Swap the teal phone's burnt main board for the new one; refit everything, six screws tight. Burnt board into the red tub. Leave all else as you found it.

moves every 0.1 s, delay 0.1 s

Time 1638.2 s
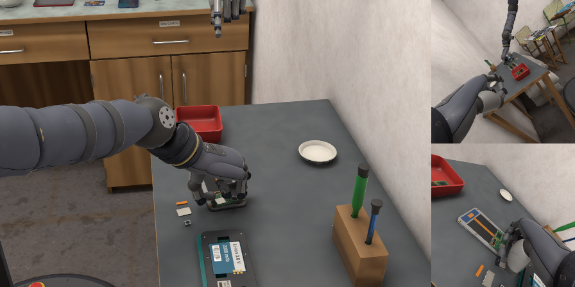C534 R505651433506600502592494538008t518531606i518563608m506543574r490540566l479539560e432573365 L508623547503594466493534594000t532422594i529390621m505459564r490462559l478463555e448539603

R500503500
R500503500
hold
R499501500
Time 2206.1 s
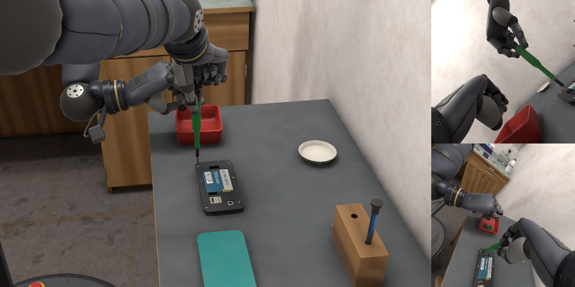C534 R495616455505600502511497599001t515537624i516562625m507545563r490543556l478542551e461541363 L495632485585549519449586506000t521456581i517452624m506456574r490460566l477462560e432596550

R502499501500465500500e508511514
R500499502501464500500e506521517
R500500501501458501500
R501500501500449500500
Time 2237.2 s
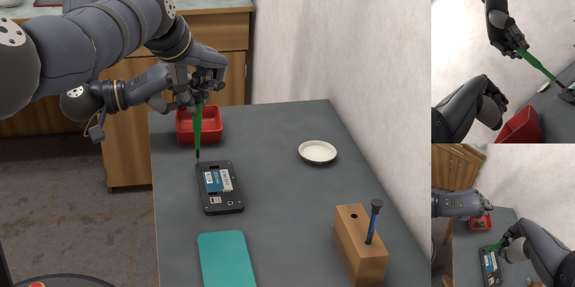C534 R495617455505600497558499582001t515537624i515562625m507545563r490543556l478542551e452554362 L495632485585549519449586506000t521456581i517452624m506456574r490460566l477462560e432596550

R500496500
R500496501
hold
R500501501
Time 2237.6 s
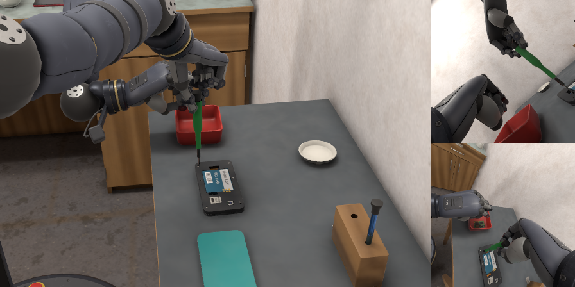C534 R495616455505600497558500582001t515537624i515562625m507545563r490543556l478542551e452554362 L495632485585549519449586506000t521456581i517452624m506456574r490460566l477462560e432596550

hold
hold
R499501500
hold
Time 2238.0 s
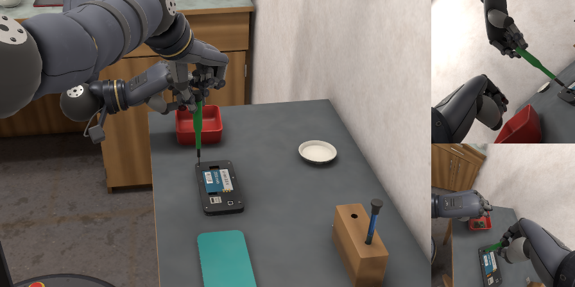C534 R495617455505600497558500582001t515537624i515562625m507545563r490543556l478542551e452554362 L495632485585549519449586506000t521456581i517452624m506456574r490460566l477462560e432596550

hold
hold
R500499500501500500500
R500499500502500500500
hold
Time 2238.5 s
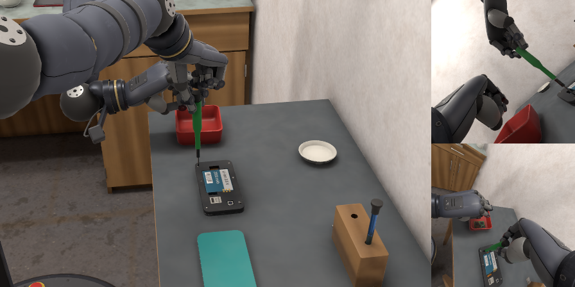C534 R495617455505600498558499582001t515537624i515562625m507545563r490543556l478542551e452554362 L495632485585549519449586506000t521456581i517452624m506456574r490460566l477462560e432596550

hold
R500501500
hold
hold
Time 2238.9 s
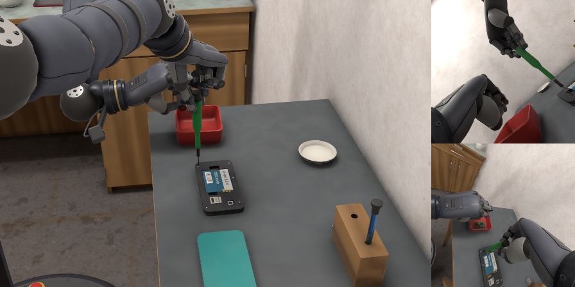C534 R495617455505600499558498582001t515537624i515562625m507545563r490543556l478542551e452554362 L495632485585549519449586506000t521456581i517452624m506456574r490460566l477462560e432596550

hold
R499499500
hold
R500500500
R500501500
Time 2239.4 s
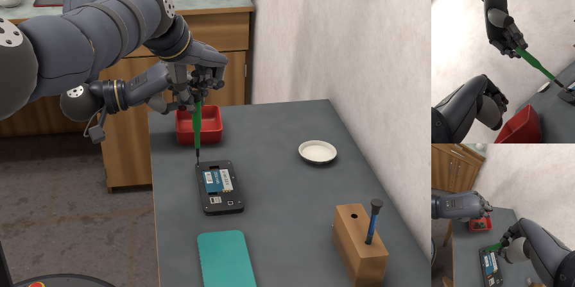C534 R495617455505600499558498582001t515537624i515562625m507545563r490543556l478542551e451554362 L495632485585549519449586506000t521456581i517452624m506456574r490460566l477462560e432596550

hold
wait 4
R500500501
hold
R500500500
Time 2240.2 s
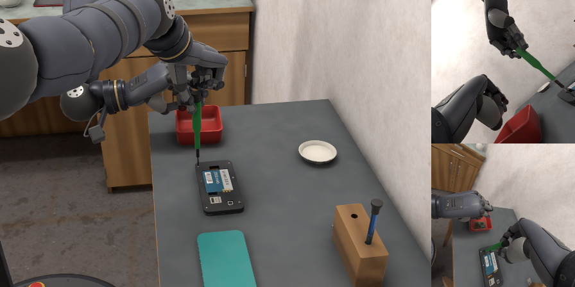C534 R495617455505600499558498582001t515537624i515562625m507545563r490543556l478542551e451555362 L495632485585549519449586506000t521456581i517452624m506456574r490460566l477462560e432596550

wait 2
R500501500
R500502500
Rt503518493
hold
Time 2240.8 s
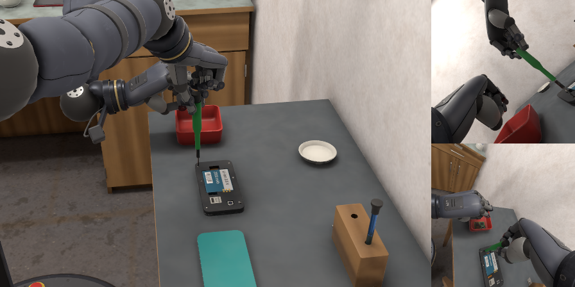C534 R495617456505600499558498582001t515537624i515562625m507545563r490543556l478542551e451555362 L495632485585549519449586506000t521456581i517452624m506456574r490460566l477462560e432596550

hold
R500500500
R500498500
hold
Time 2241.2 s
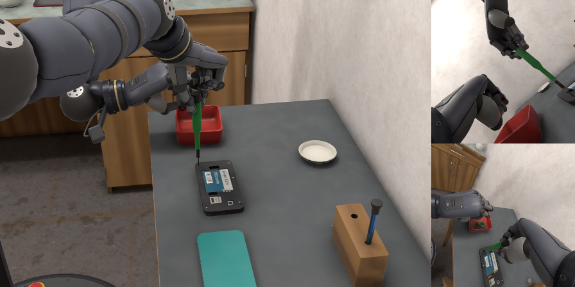C534 R494617456505600499558498582001t516537624i515562625m507545563r490543556l478542551e451555362 L495632485585549519449586506000t521456581i517452624m506456574r490460566l477462560e432596550

hold
hold
hold
R500500500
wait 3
R500500500
hold
hold
R500501500
R500502500
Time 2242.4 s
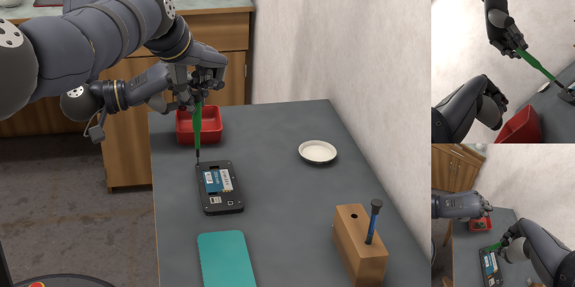C534 R495617455505600499558498582001t516537624i515562625m507545563r490543556l478542551e451555362 L495632485585549519449586506000t521456581i517452624m506456574r490460566l477462560e432596550

R500502501
hold
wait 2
R500500499
R500498499
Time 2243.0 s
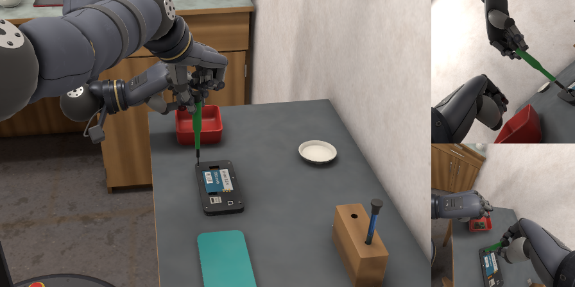C534 R495617456505600499558498582001t516537624i515562625m507545563r490543556l478542551e452555362 L495632485585549519449586506000t521456581i517452624m506456574r490460566l477462560e432596550

R500498500
R500499501
hold
hold
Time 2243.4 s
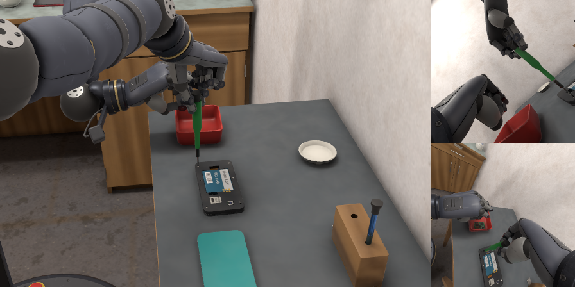C534 R495617456505600499558498582001t516537624i515562625m507545563r490543556l478542551e452555362 L495632485585549519449586506000t521456581i517452624m506456574r490460566l477462560e432596550

hold
R500501500
R500502500
R500502500
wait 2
R500502500
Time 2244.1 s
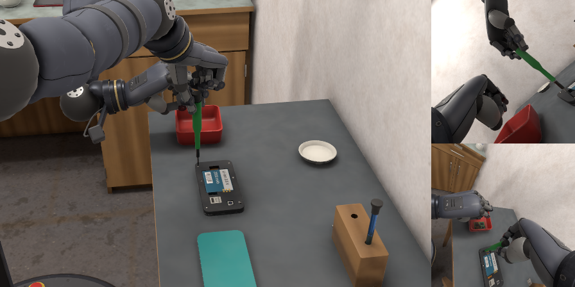C534 R495617456505600499558498582001t516537624i515562625m507545563r490543556l478542551e452555362 L495632485585549519449586506000t521456581i517452624m506456574r490460566l477462560e432596550

R500503500
hold
R500503499500501501500
R500503499500507501500
R500503499500513500500
R499503500500520500500e493517506
R499503500500527500500
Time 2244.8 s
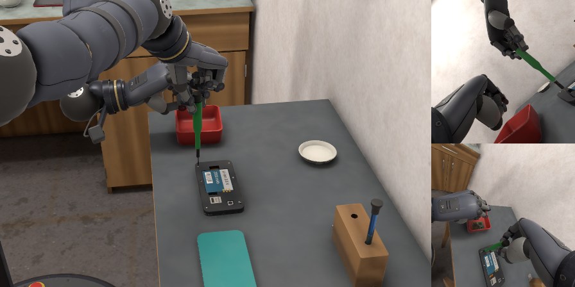C534 R495618456505600499565498576001t516537624i515562625m507545563r490543556l478542551e450557363 L495632485585549519449586506000t521456581i517452624m506456574r490460566l477462560e432596550

R499503500500530500500
R499503500500529501500
R499503501499524501500
R500503500499518500500
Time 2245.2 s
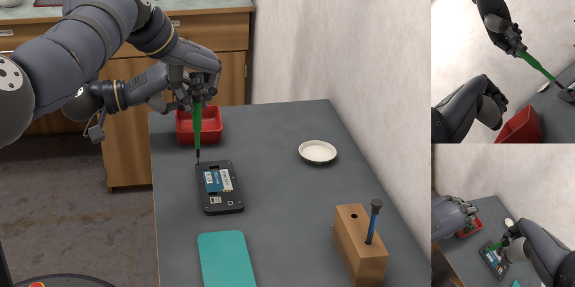C534 R494618456503600498591498541001t516537624i515562625m507545563r490543556l478542551e447569370 L495632485585549519449586506000t521456581i517452624m506456574r490460566l477462560e432596550

R500503500500510500500t501518493i503482493
hold
hold
hold
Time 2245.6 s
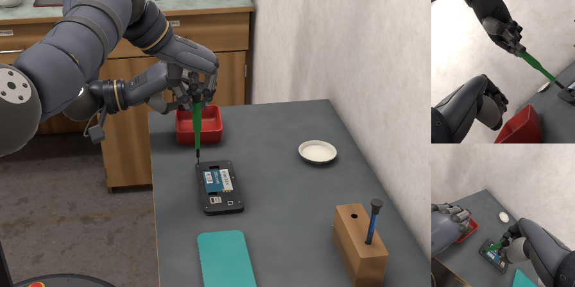C534 R494618456503600497596498529001t515537624i515562625m507545563r490543556l478542551e447571372 L495632485585549519449586506000t521456581i517452624m506456574r490460566l477462560e432596550

R499503499499506500500e501502505
R499503499499514500500
R499503500500521501500
R499503501500527501500
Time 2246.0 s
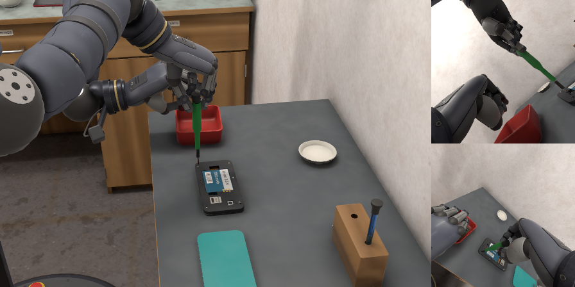C534 R494618456503600496599498516001t514537624i515562625m507545563r490543556l478542551e447574376 L495632485585549519449586506000t521456581i517452624m506456574r490460566l477462560e432596550

R500503501499530500500
R500503501499529500500t505518493e502517531
R500503501500524501500
R500503500500518501500
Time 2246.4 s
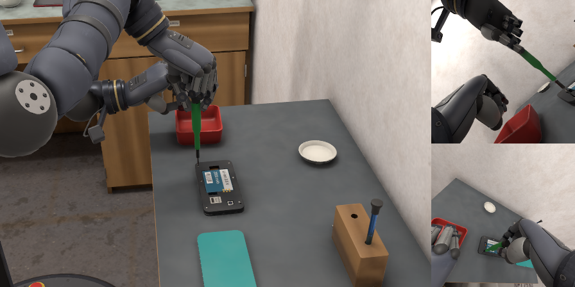C534 R494618456501600496598498480001t513537624i515561624m507545563r490543556l478542551e447580385 L495632485585549519449586506000t521456581i517452624m506456574r490460566l477462560e432596550

R499503500499510500500
hold
hold
R500503499
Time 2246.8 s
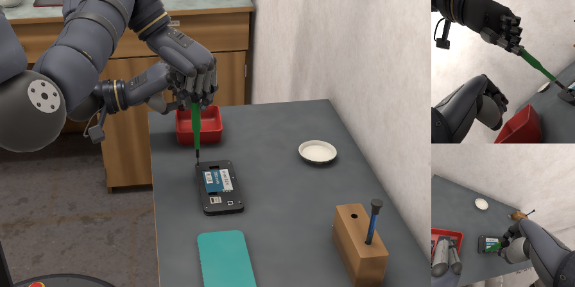C534 R494618456501600495593498464001t514537624i516561624m507545563r490543556l478542551e447582391 L495632485585549519449586506000t521456581i517452624m506456574r490460566l477462560e432596550

hold
R500501499
R500499500
R501498500
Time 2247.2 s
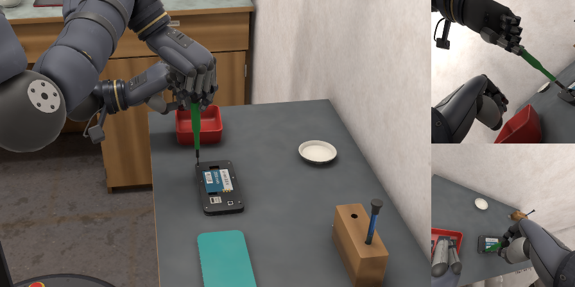C534 R494617456501600495593498464001t515537624i516561624m507545563r490543556l478542551e448582391 L495632485585549519449586506000t521456581i517452624m506456574r490460566l477462560e432596550

R501496500500498500500
R500496499500489500500
R500498499500476500500
R500500499500461500500e501476458
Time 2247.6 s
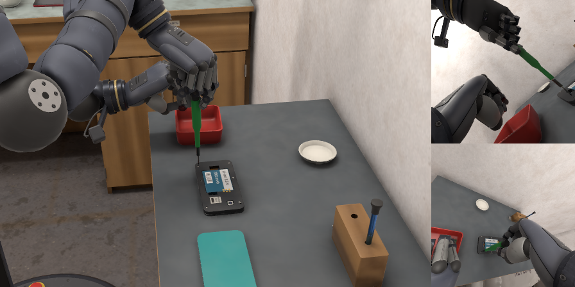C534 R494616456501600495597498475001t515537624i516561624m507545563r490543556l478542551e448580386 L495632485585549519449586506000t521456581i517452624m506456574r490460566l477462560e432596550

R501500498501450500500
R500500498501445501500
R499500499501444501500e504455458
R500499499501448500500
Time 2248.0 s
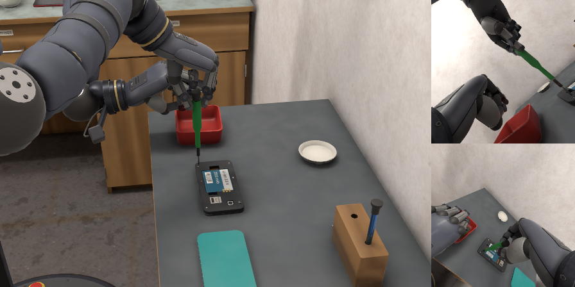C534 R494617456503600496589499546001t515537624i516561624m507545563r490543556l478542551e449564367 L495632484585549519449586506000t521456581i517452624m506456574r490460566l477462560e432596550

R501499499501452500500
R501499500501456500500
R502499500501462500500e525460499
R503499499501465501500
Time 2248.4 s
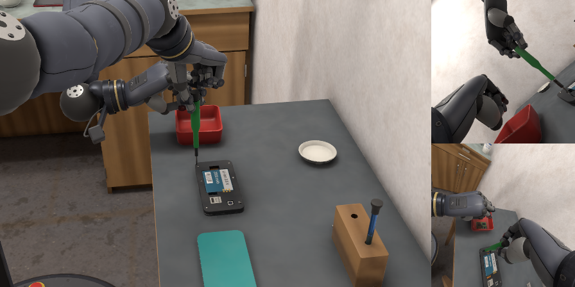C534 R494617456505600499546499589001t515537624i516561624m507545563r490543556l478542551e453551362 L495632485585549519449586506000t521456581i517452624m506456574r490460566l477462560e432596550

R503499499500466501500
R502499500500465500500
R501500501500464500500e509511515
R501499501501461501500
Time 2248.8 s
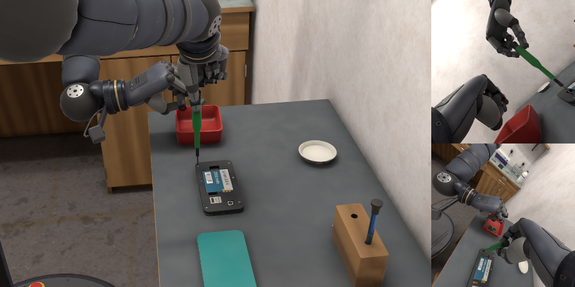C534 R495616455505600501490499599001t515537624i516561624m507545563r490543556l478542551e463543366 L495632485585549519449586506000t521456581i517452624m506456574r490460566l477462560e432596550

R500500501501454501500
R501500501501447500500
R501500502500444500500
R501500502499444500500e527496549
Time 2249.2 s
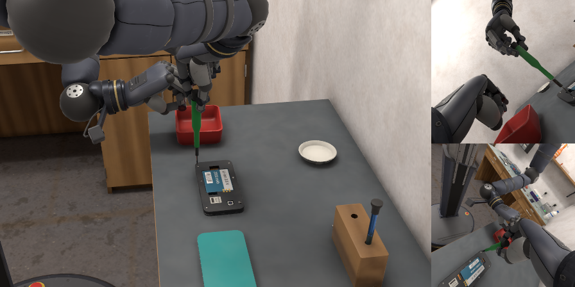C534 R495616455502600505435498576001t515537624i516561624m507545563r490543556l478542551e469547376 L495632484585549519449586506000t521456581i517452624m506456574r490460566l477462560e432596550

R501500502499443500500
R500499501499446499500
R500499501499456499500e513492535
R501500500499469500500
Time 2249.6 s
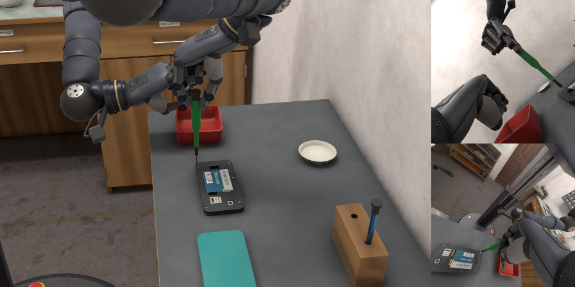C534 R495616456498600505400498497001t515537624i516561624m507545563r490543556l478542551e481544399 L495632485585549519449586506000t521456581i517452624m506456574r490460566l477462560e432596550

R501501499499483500500
R500502499
hold
hold
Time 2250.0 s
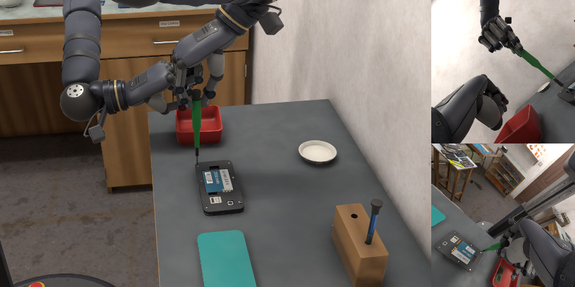C534 R496616456497600504403498476001t515537624i516561624m507545563r490543556l478542551e482544403 L495632485585549519449586506000t521456581i517452624m506456574r490460566l477462560e432596550

R500501500
hold
hold
R501499500 L501500500
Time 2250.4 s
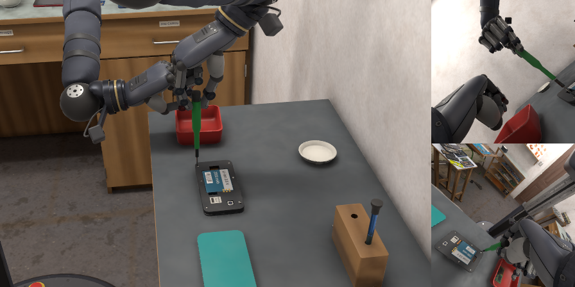C534 R496617456497600503403498476001t515537624i516561624m507545563r490543556l478542551e482544403 L495632485585549519449586506000t521456581i517452624m506456574r490460566l477462560e432596550

R505494501 L509500501
R511489502 L517500503
R522492504501500500500 L522500504
R530498505 L522500504
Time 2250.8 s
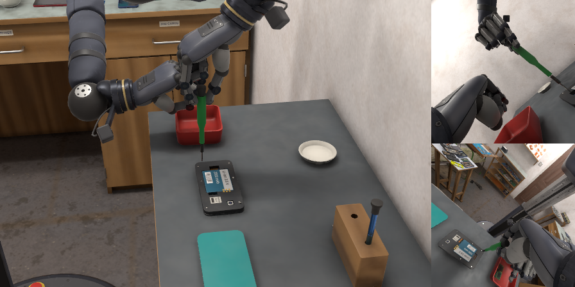C534 R501614457497600504403498476001t515537624i516561624m507545563r490543556l478542551e483542406 L501632485585549519449586506000t521456581i517452624m506456574r490460566l477462560e434595550

R527503505 L522500504
R520506504500500499500 L520500504
R510505501 L512500502
hold
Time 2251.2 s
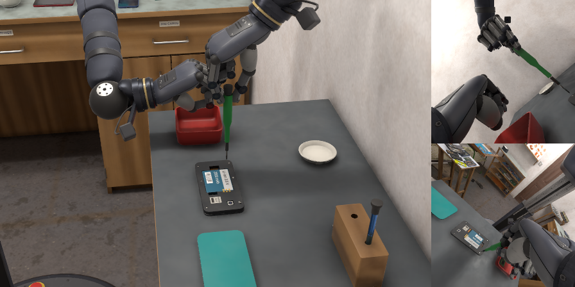C534 R509616459497600504403498476001t515537624i516561624m507545563r490543556l478542551e483543413 L509632487585549519449586506000t521456581i517452624m506456574r490460566l477462560e437595550

L500499499
hold
hold
R501501501
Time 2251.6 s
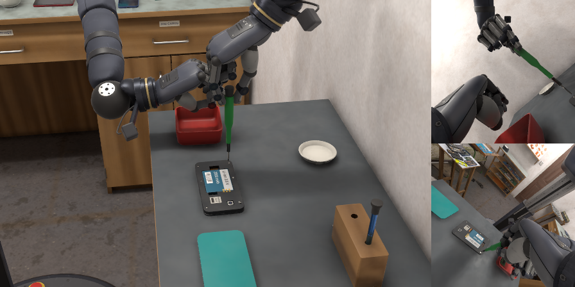C534 R509616458497600504403499476001t515537624i516561624m507545563r490543556l478542551e483543414 L509632487585549519449586506000t521456581i517452624m506456574r490460566l477462560e438594550

R501502501
hold
hold
hold
hold
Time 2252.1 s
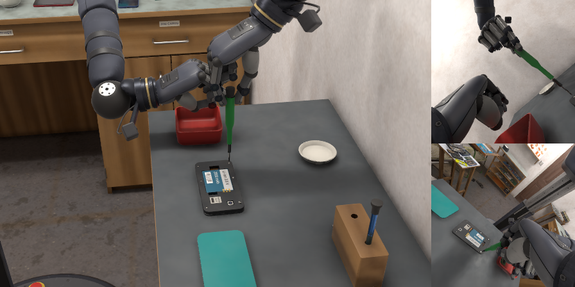C534 R510616458497600504403499476001t515537624i516561624m507545563r490543556l478542551e483543414 L509632487585549519449586506000t521456581i517452624m506456574r490460566l477462560e438594550

R499501500
hold
R500500500
hold
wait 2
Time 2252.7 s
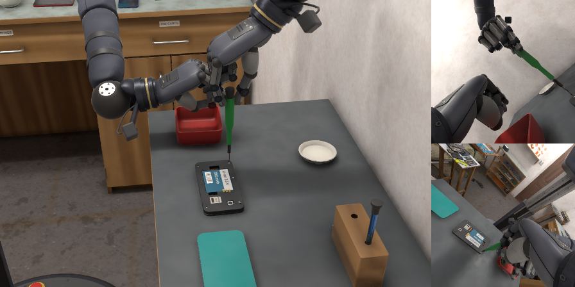C534 R510617458497600504403499476001t515537624i516561624m507545563r490543556l478542551e483544414 L509632487585549519449586506000t521456581i517452624m506456574r490460566l477462560e438594550

hold
hold
R500501500
R500503500
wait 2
R500501500
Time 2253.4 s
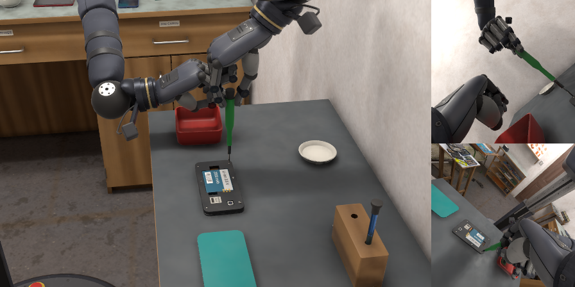C534 R510617459497600504403499476001t515537624i516561624m507545563r490543556l478542551e483544415 L509632487585549519449586506000t521456581i517452624m506456574r490460566l477462560e438594550

R500502500
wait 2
R500503500
L500500500
R500504500
R500504500500501500500
R500504499500507500500e500499496
R500504499500514500500
R501504498500522500500
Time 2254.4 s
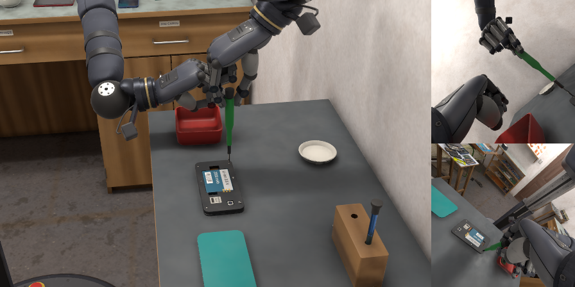C534 R510617459498600505402499480001t515537624i516561624m507545563r490543556l478542551e483544414 L509632487585549519449586506000t521456581i517452624m506456574r490460566l477462560e438594550

R500504498500528500500
R500504498500531500500
R500504498500532500500e493505471
R500504498500533500500e492504469
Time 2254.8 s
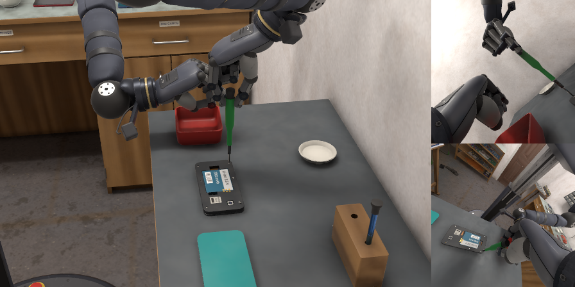C534 R510617458500600505403499523001t515537624i516561624m507545563r490543556l478542551e481546403 L509632487585549519449586506000t521456581i517452624m506456574r490460566l477462560e438594550

R500504498500531500500e490505469
R499504499501526500500e491505474
R500504499501519500500
R500504499500510500500
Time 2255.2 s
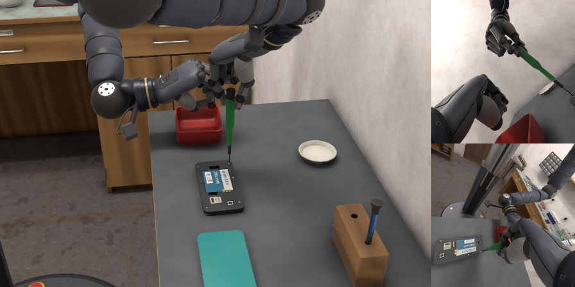C534 R510617458502600505418499557001t515537624i516561624m507545563r490543556l478542551e478547394 L509632487585549519449586506000t521456581i517452624m506456574r490460566l477462560e438594550

Rt503519493i503483495
R500504500500501501500
R500504499
hold
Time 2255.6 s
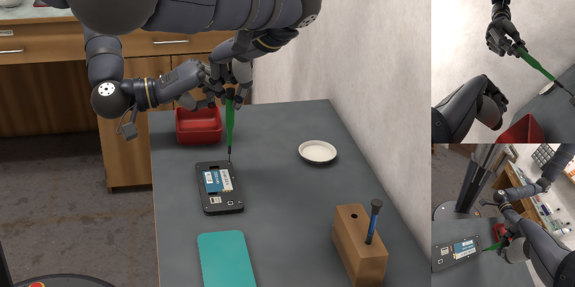C534 R510617458502600505423498564001t515537624i516562625m507545563r490543556l478542551e477547391 L509632487585549519449586506000t521456581i517452624m506456574r490460566l477462560e438594550

R500504498500501500500
R500504498499507500500
R499504499499514500500
R499504499500522500500
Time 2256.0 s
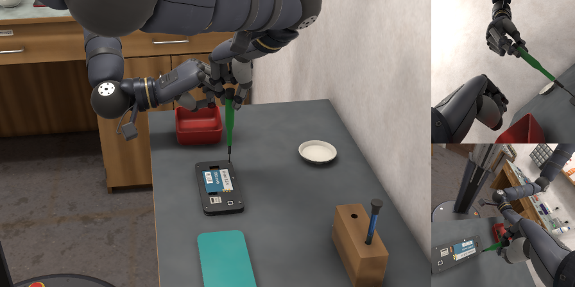C534 R510617458502600504428498569001t515537624i516562625m507545563r490543556l478542551e476547388 L509632487585549519449586506000t521456581i517452624m506456574r490460566l477462560e438594550

R499505498500528500500
R499504497500531500500e486499472
R499504497500532500500e487496473
R499505498500532500500
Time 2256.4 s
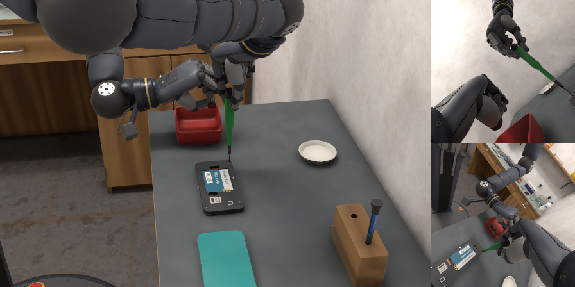C534 R510617458504600503461498592001t515537624i516562625m507545563r490543556l478542551e470547378 L509632487585549519449586506000t521456581i517452624m506456574r490460566l477462560e438594550

R499505499500531500500
R498504500500526500500
R498504499500519500500
R499504499499510501500
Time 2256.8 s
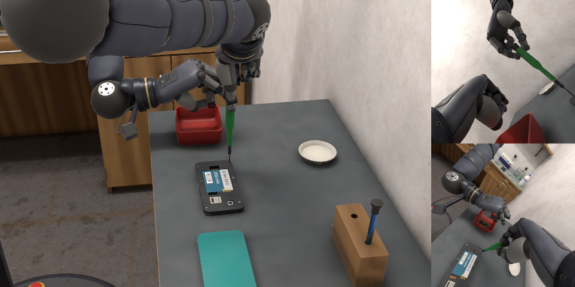C534 R509617458505600502497498600001t515537624i516562625m507545563r490543556l478542551e467545372 L509632487585549519449586506000t521456581i517452624m506456574r490460566l477462560e438595550

R500504499499504501500
hold
hold
R500503499
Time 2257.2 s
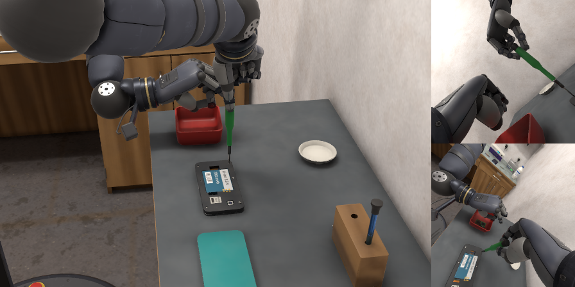C534 R509617458505600501507498600001t515537624i516562625m507545563r490543556l478542551e466544371 L509632487585549519449586506000t521456581i517452624m506456574r490460566l477462560e438595550

R500501498
R500499499
R500498499500500500500
R500498500t503518493i502482493
hold
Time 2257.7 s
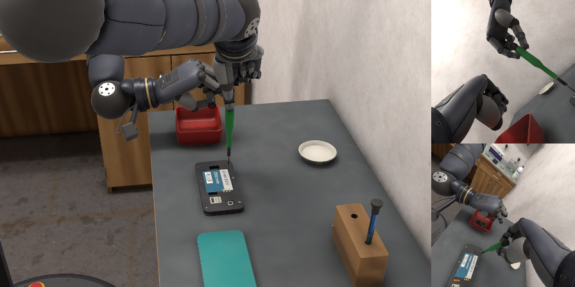C534 R509617457505600501506499600001t516538624i516562625m507545563r490543556l478542551e466544370 L509632487585549519449586506000t521456581i517452624m506456574r490460566l477462560e438595550

hold
hold
R500498500
R500497500
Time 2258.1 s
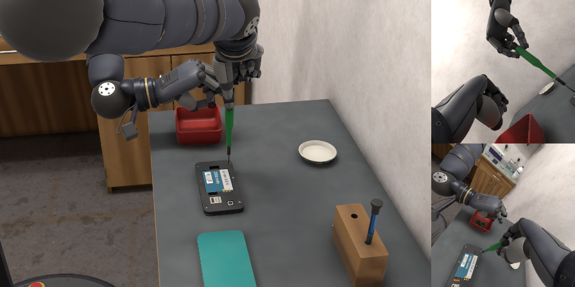C534 R509617457505600501506499600001t516537624i515562625m507545563r490543556l478542551e466544370 L509632487585549519449586506000t521456581i517452624m506456574r490460566l477462560e438595550

hold
hold
hold
R500500499502489500500
